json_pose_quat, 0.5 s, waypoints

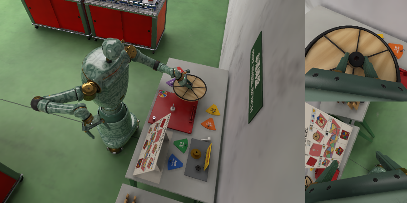R 322 -421 282, 54 2 -84, -57 -73 -37, 110. L 612 364 151, 64 35 -69, 47 -88 -1, 40. Base. Camera 912 -800 1501, -29 51 -81, 86 52 2
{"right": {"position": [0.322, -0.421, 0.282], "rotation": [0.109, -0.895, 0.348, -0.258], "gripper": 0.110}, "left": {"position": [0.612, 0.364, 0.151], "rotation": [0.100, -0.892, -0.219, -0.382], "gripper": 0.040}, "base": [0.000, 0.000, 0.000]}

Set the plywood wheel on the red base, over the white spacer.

{"right": {"position": [0.321, -0.421, 0.282], "rotation": [0.110, -0.895, 0.348, -0.258]}, "left": {"position": [0.577, 0.169, 0.157], "rotation": [0.057, -0.910, -0.121, -0.393], "gripper": 0.025}}
